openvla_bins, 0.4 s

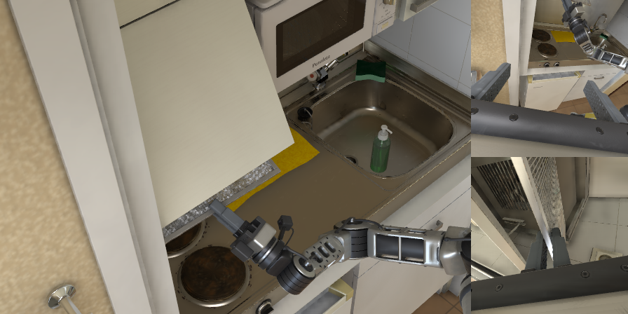R -40 101 1327, -77 -64 2, -27 35 90, 10. L 79 475 943, -23 -40 88, 96 -26 13, 110. Camera 2306, -5 -70 -71

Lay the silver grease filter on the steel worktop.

135 167 160 152 113 141 0 128 128 128 128 128 128 255
